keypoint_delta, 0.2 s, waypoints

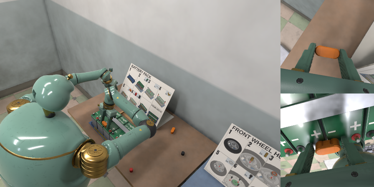R -194 906 837, -22 96 -19, 66 0 -75, 54. L -192 961 1264, 21 89 40, 89 0 -46, 45. Base. Camera 1800, 1 62 78, 100 -2 0

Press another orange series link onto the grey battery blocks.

R500484499501499500501499500 L498488488493500504511500496 B500500500
